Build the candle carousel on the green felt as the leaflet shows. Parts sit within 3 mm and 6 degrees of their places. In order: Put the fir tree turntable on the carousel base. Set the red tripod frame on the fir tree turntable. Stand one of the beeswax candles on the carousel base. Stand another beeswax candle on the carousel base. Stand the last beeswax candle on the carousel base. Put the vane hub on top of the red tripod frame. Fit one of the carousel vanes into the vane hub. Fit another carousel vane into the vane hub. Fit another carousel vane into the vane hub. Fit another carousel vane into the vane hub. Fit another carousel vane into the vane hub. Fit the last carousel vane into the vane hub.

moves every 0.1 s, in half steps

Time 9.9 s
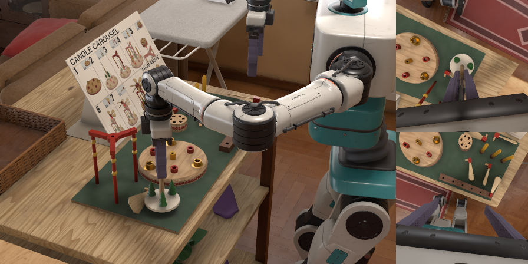C532 R541718684500600500521500598128e558663756 L476749591500600500514500401013e527679536

L499480502
L500470503
L502456504
L502448510
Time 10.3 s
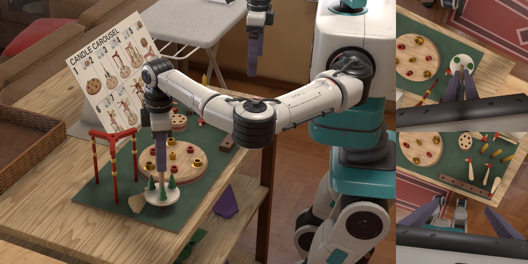C532 R541718684500600500521500598128e558663756 L476742591500600500514500401013e527677536

L502442525
L503444545
L506452569
L509462584e467474553
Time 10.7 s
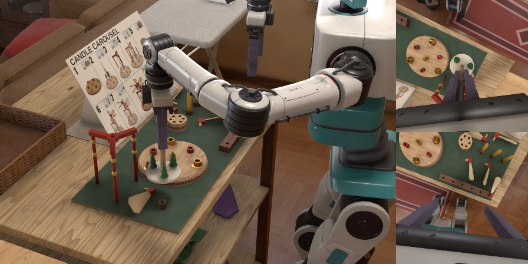C532 R541718684500600500521500598128e558663756 L477731601500600500514500401013e523673542

L510476593
L509488597
L510500599
L510508596
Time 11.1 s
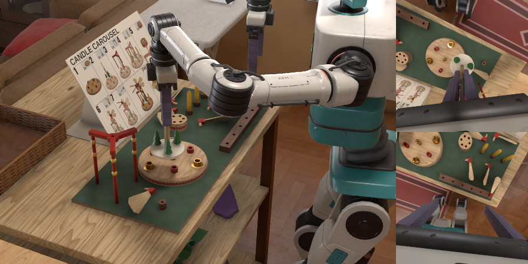C532 R541718684500600500521500598128e558663756 L479728622500600500514500401013e516670557

L509518584
L507528572
L505532552
L504530532
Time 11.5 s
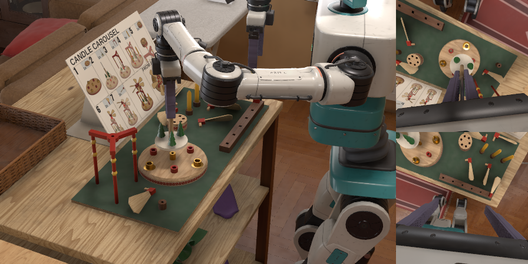C532 R541718684500600500521500598128e558663756 L481733637500600499514499401013e511672569

L503522515
L500514506
hold
hold
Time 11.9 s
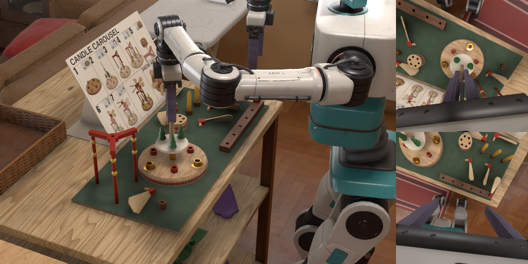C532 R541718684500600500521500598128e558663756 L481737639500600500514500401013e511674571

hold
L501500498
L503500497
L504502498
L503506500
